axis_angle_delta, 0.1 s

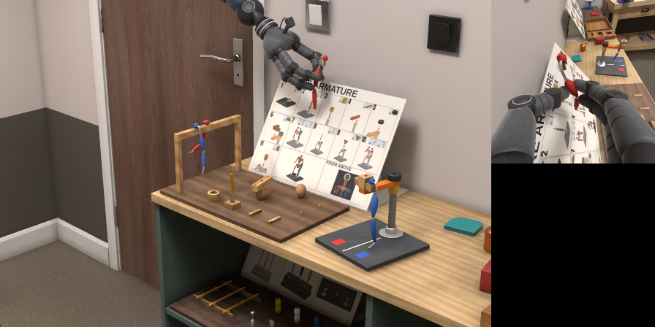R 924 -555 295, -3 -82 -58, -97 15 -16, 8, tips 0 -17 173, 15 8 177, -15 20 178. Base. Camera -822 -1634 825, 75 56 -35, 60 -80 -1

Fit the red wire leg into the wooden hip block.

position: -1.3 -5.4 0.0; rotation: -0.27 0.09 -0.96 1.6; gripper: 0.0; thumb: 0.0 0.7 -0.3; index: 0.0 -1.2 -0.5; middle: 0.0 0.0 0.0
base: 0.0 0.0 0.0
